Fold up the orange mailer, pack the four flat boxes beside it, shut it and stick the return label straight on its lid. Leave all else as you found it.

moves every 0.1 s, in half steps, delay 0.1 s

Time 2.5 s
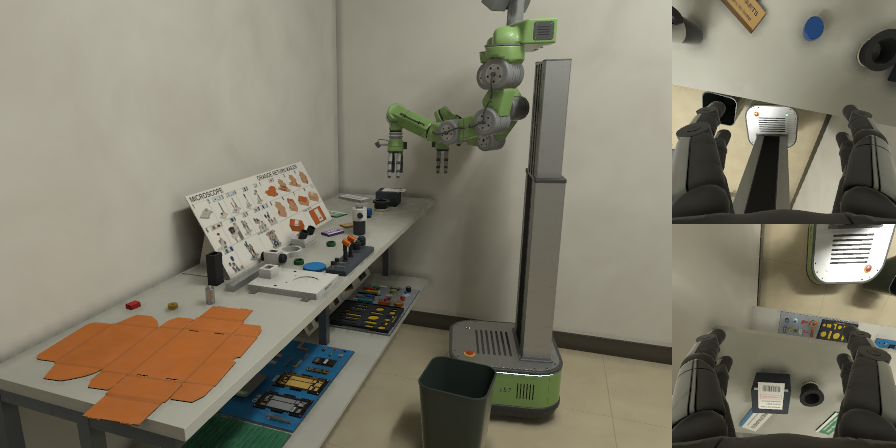C514 R626598898500600500478500402126t518426647i518574647m482574647r482426647e666557836 L561591832500600500521500598126t518574647i518426647m482426647r482574647e612543776

R501498499 L501498499
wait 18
R502504496 L502504496
R502518496e500520500 L502518496e500520500
R501534499e500536500 L503536497e500536500
R501548499e500546500 L501548499e500546500
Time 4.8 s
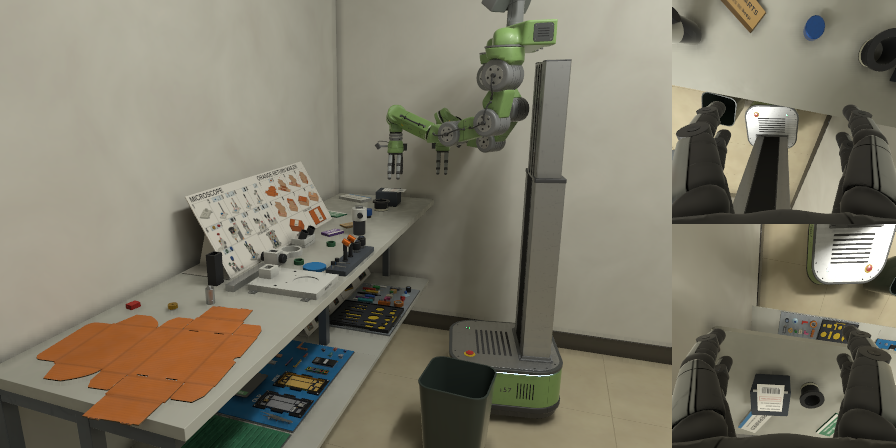C514 R626602897500600500479500402126t518426647i518574647m482574647r482426647e666561835 L561595832500600500521500598126t518574647i518426647m482426647r482574647e612547776

R501550499e500548500 L501550499e500546500
R501548499e500550500 L500548497e500548500
R501538499e499544501 L501538499e500544500
R503522497e499530501 L501522499e499532501
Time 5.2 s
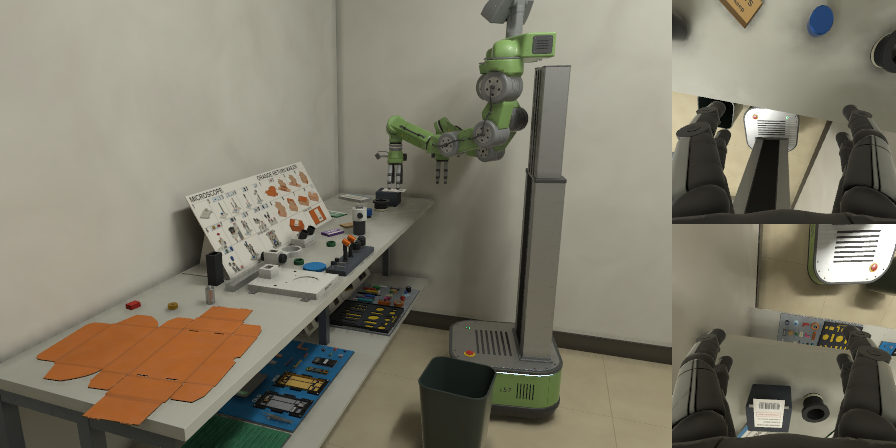C514 R626613898500600500479500402126t518426647i518574647m482574647r482426647e666571835 L561606832500600500521500598126t518574647i518426647m482426647r482574647e612557776

hold
hold
hold
R500500497
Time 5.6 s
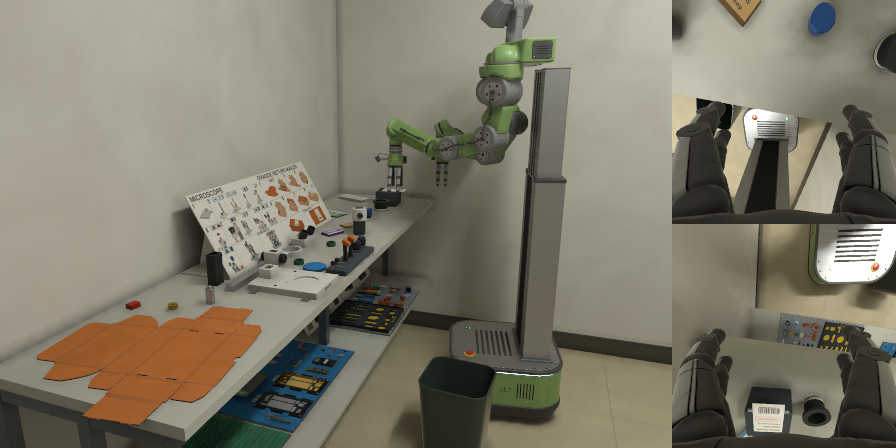C514 R626613897500600500478500402126t518426647i518574647m482574647r482426647e666573835 L561607832500600500521500598126t518574647i518426647m482426647r482574647e612559776

hold
hold
Re499508501
Re497516506 Le499502501
hold
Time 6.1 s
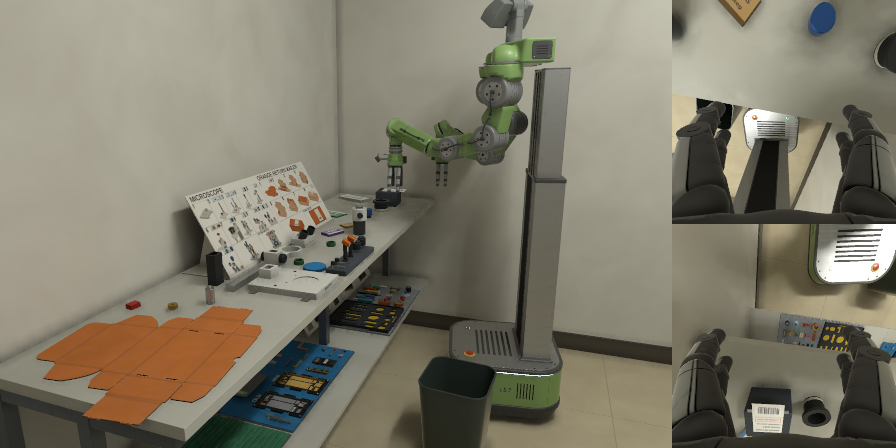C514 R626613897500600500479500402126t518426647i518574647m482574647r482426647e666575836 L561607832500600500521500598126t518574647i518426647m482426647r482574647e612559776

hold
hold
hold
B497501500
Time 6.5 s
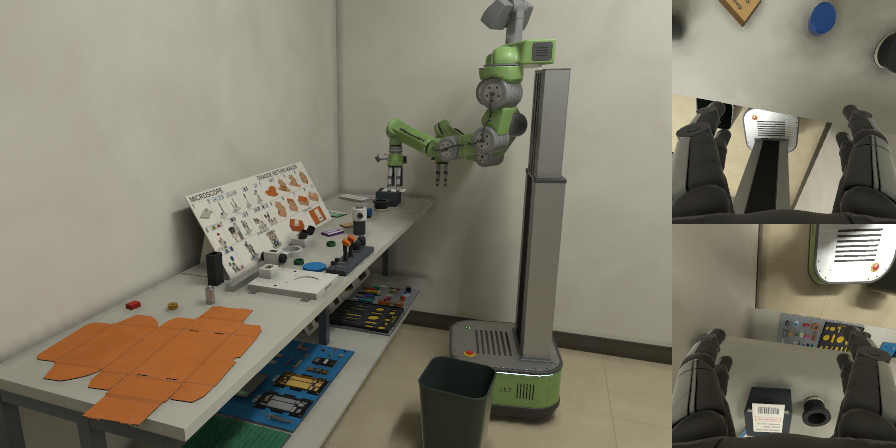C514 R626613897500600500478500402126t518426647i518574647m482574647r482426647e665575836 L561607832500600500521500598126t518574647i518426647m482426647r482574647e612559776

B488502500
L504498496 B475505500
B462507500
B451509501
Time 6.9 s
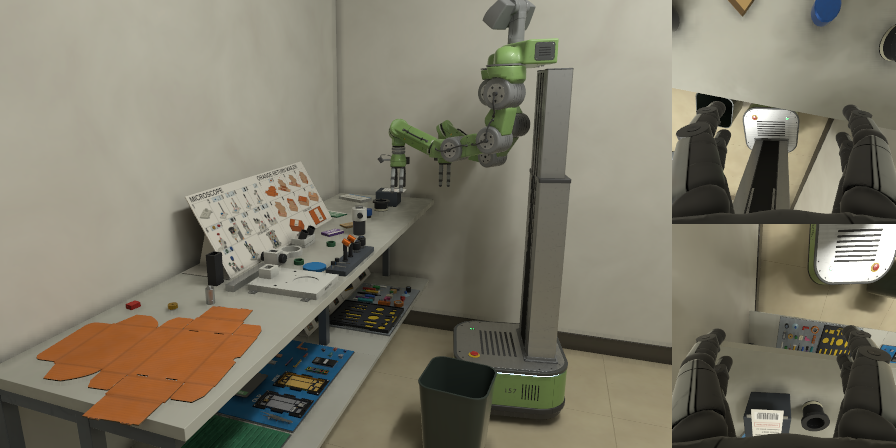C514 R633614894501600499478500402126t518426647i518574647m482574647r482426647e674575832 L569607829501600499521500598126t518574647i518426647m482426647r482574647e621559772

L510494493 B442510501
B438512501
B437512500
B439511500
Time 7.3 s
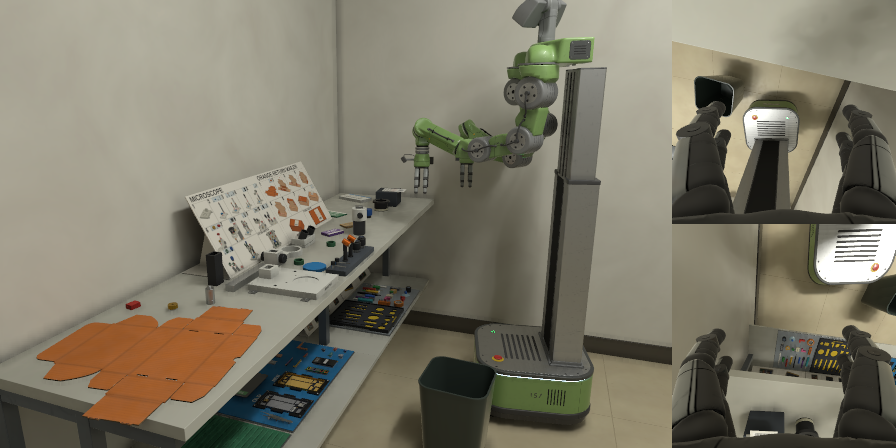C514 R659613883500600500479500402126t518426647i518574647m482574647r482426647e698575822 L594606818500600500521500598126t518574647i518426647m482426647r482574647e644559762

B443510500
B451509501
B461508500
B472506500
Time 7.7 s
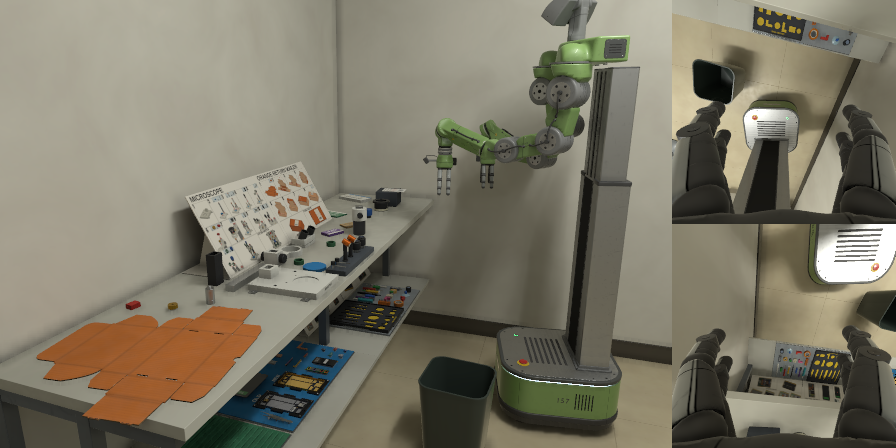C514 R679613875500600500479500402126t518426647i518574647m482574647r482426647e718575814 L615606809500600500521500598126t518574647i518426647m482426647r482574647e664559753

B485503500
B496502500
B499507500
B497515500
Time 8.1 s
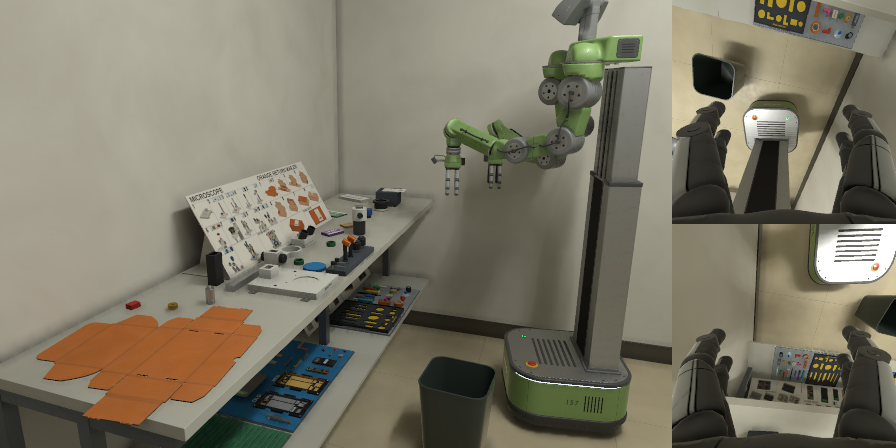C514 R681614872500600499479499402126t518426647i518574647m482574647r482426647e722575811 L617607807500600499521501598126t518574647i518426647m482426647r482574647e668559751

B493524500
B490532500
B488539500
B487546500
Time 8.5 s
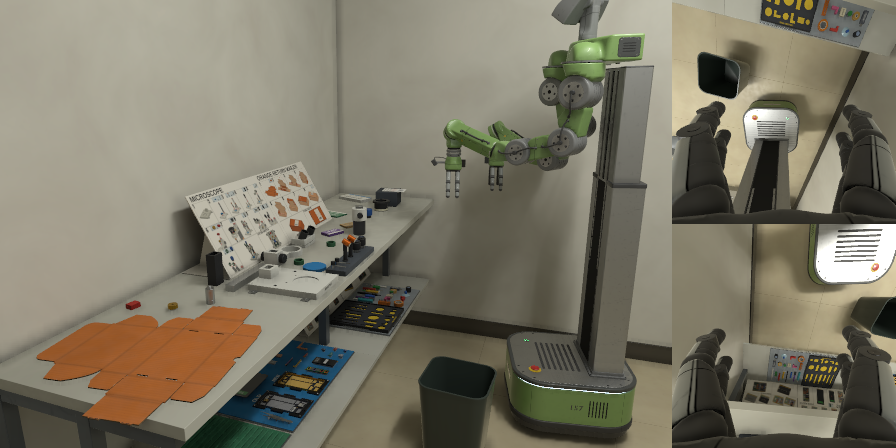C514 R683613859500600500479500402126t518426647i518574647m482574647r482426647e723575797 L618606793500600500521500598126t518574647i518426647m482426647r482574647e669559737

B486552500
B485556500
B483560500
B482564500
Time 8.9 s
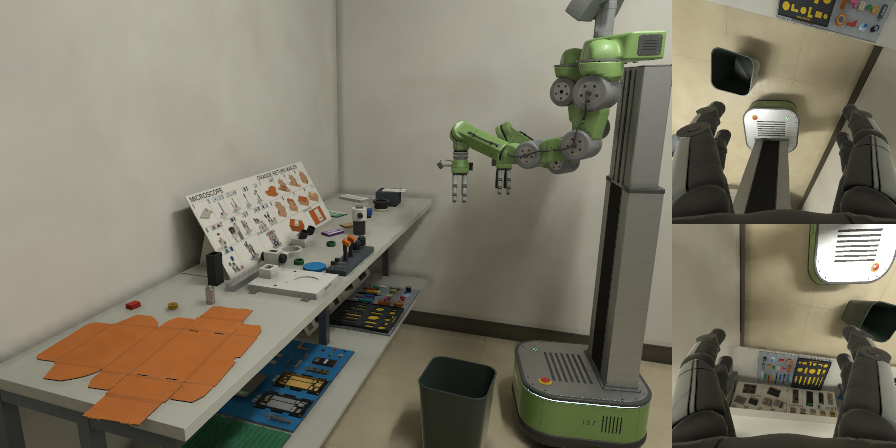C514 R683613835500600500479500402126t518426647i518574647m482574647r482426647e724575774 L619607769500600500521500598126t518574647i518426647m482426647r482574647e670559713

B481567500
B481569500
B480570500
B480570500
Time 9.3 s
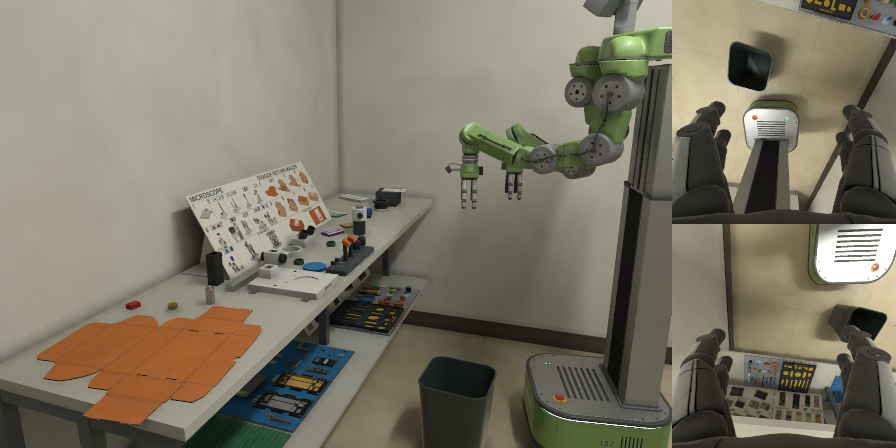C514 R686613804500600500479500402126t518426647i518574647m482574647r482426647e726575743 L621607739500600500521500598126t518574647i518426647m482426647r482574647e672559683

B481568500
B482567500
B482564500
B483561500
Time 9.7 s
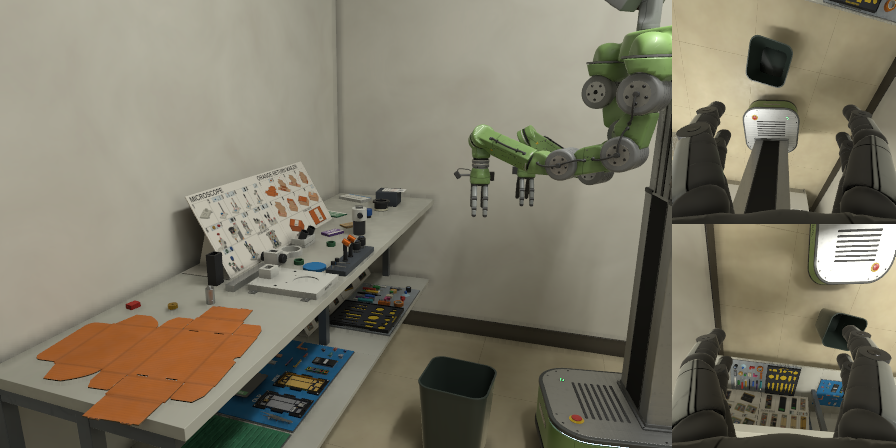C514 R687613775500600500479500402126t518426647i518574647m482574647r482426647e727575714 L623607709500600500521500598126t518574647i518426647m482426647r482574647e674559653

B484556500
B486551500
B487545500
B489538500
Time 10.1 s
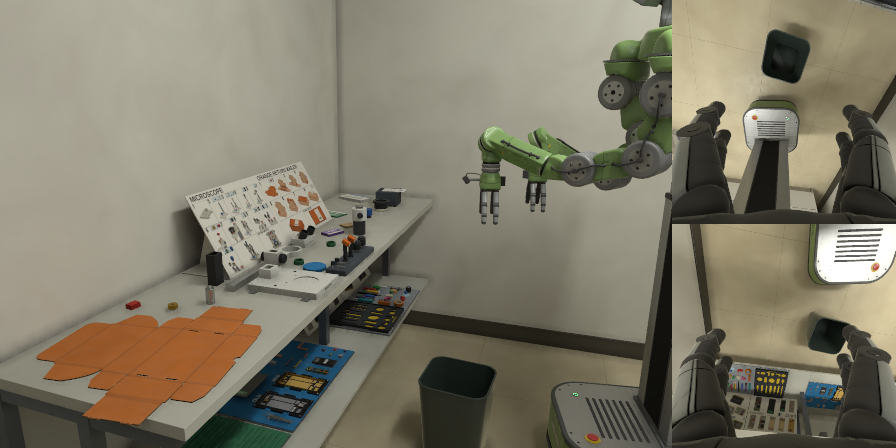C514 R689613749500600500479500402126t518426647i518574647m482574647r482426647e729575691 L625607683500600500521500598126t518574647i518426647m482426647r482574647e675559630

B491531500
B494524500
B496516499
B498508499
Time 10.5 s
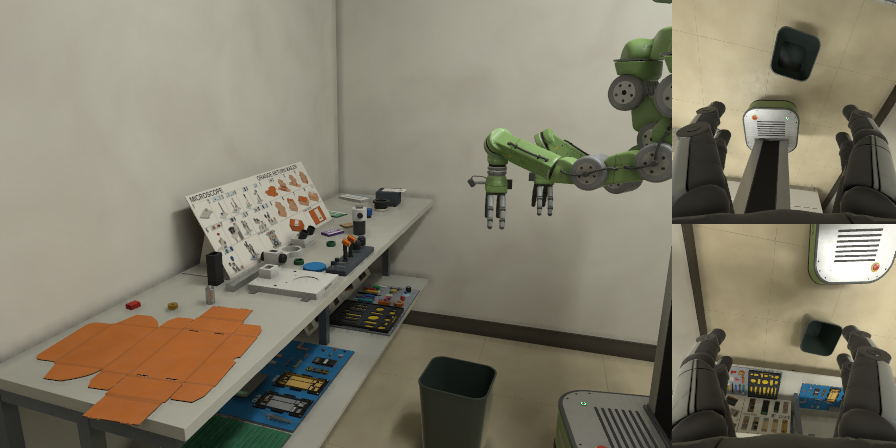C514 R689613740500600500479500402126t518426647i518574647m482574647r482426647e729575679 L625607674500600500521500598126t518574647i518426647m482426647r482574647e676559619

B500503500
B503504500
B507507500
B511511499
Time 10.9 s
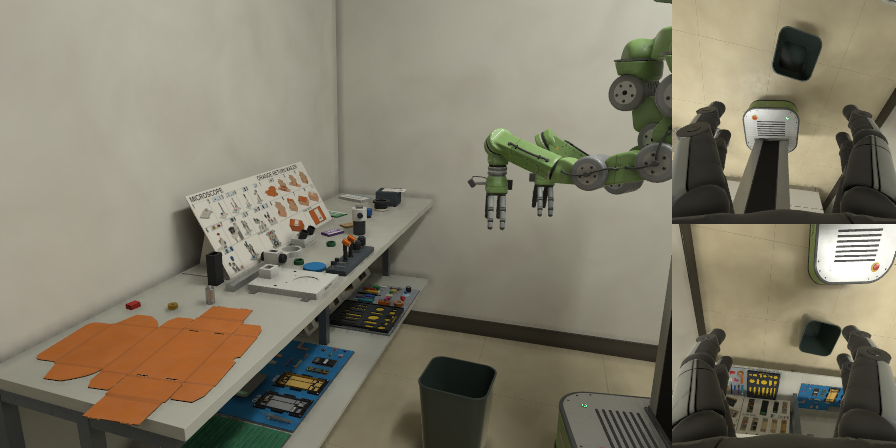C514 R688613740500600499479499402126t518426647i518574647m482574647r482426647e728575678 L624607674500600499521501598126t518574647i518426647m482426647r482574647e674559617

B515515499
B519518499
B523522499
B526525498
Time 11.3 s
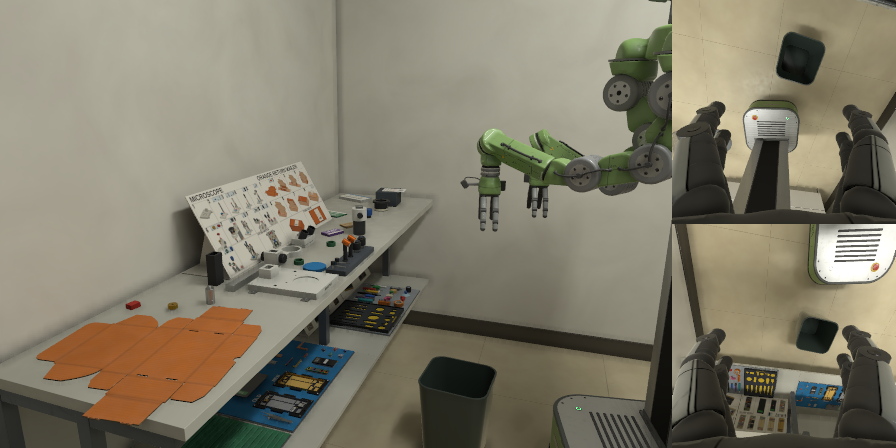C514 R678613732500600500478500402126t518426647i518574647m482574647r482426647e719575672 L613607667500600500522500598126t518574647i518426647m482426647r482574647e665559612

B529528498
B532530498
B534533498
B537537498
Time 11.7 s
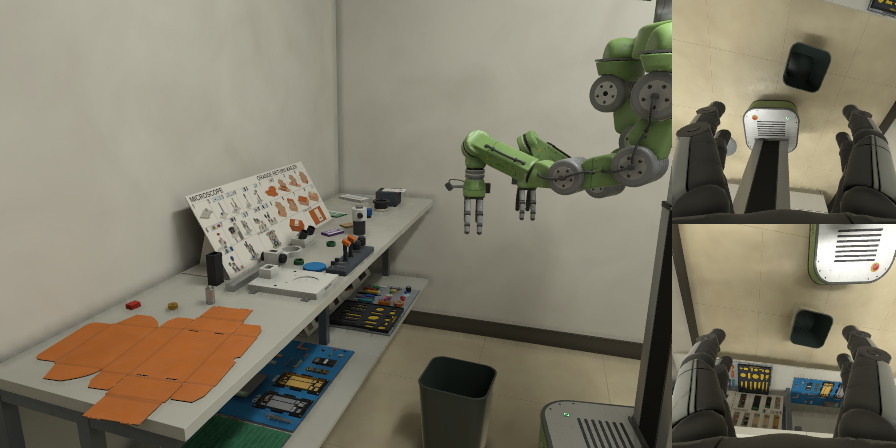C514 R662613723500600500478500403126t518426647i518574647m482574647r482426647e704575663 L597607658500600500522500597126t518574647i518426647m482426647r482574647e649559603

B540540498
B543542497
B546544497
B548545497
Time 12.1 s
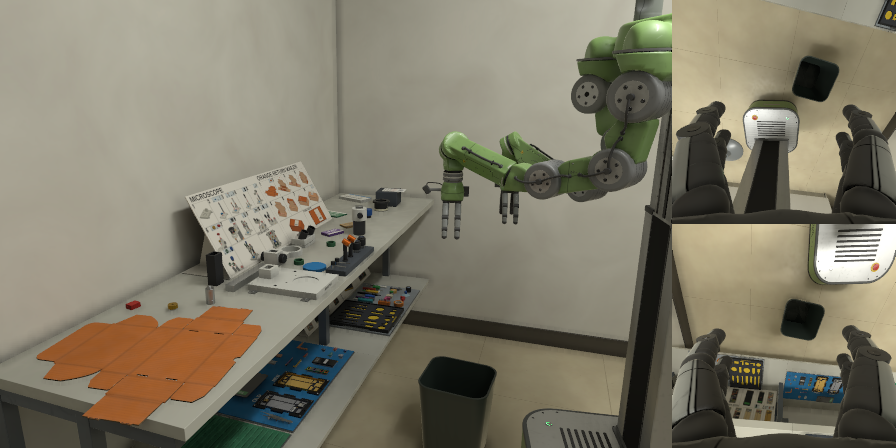C514 R644613711500600500477500403126t518426647i518574647m482574647r482426647e682575649 L578607647500600500523500597126t518574647i518426647m482426647r482574647e628559590

B549547497
B551549497
B552550497
B553551497
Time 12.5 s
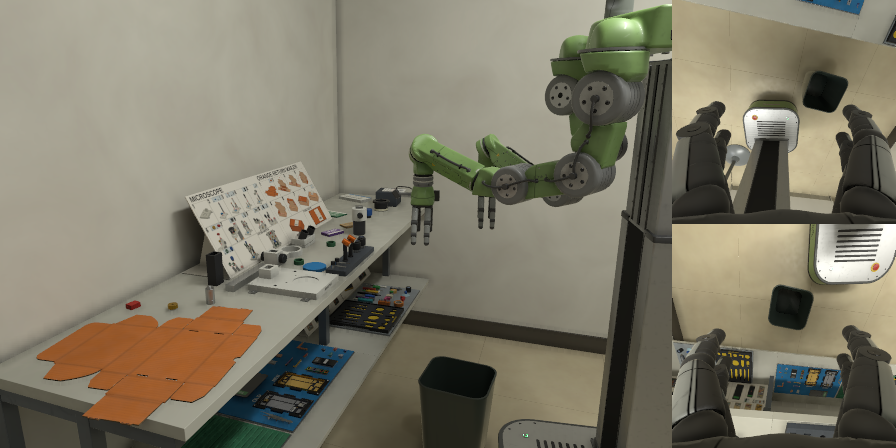C514 R615613695500600500476500403126t518426647i518574647m482574647r482426647e657575635 L549607631500600500524500597126t518574647i518426647m482426647r482574647e602559575

B554552496
B554553496
B555553497
B555553497
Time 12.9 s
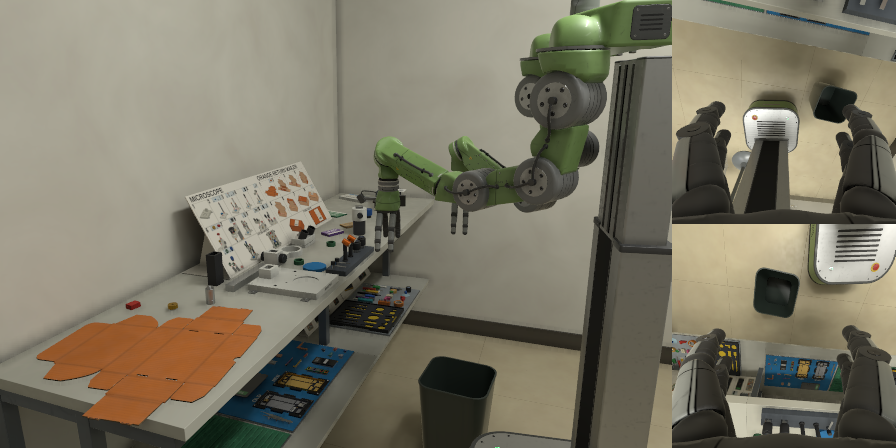C514 R592613681500600500475500403126t518426647i518574647m482574647r482426647e630575618 L525607618500600500525500597126t518574647i518426647m482426647r482574647e574559560

B555553496
B554553496
B554552497
B553551497
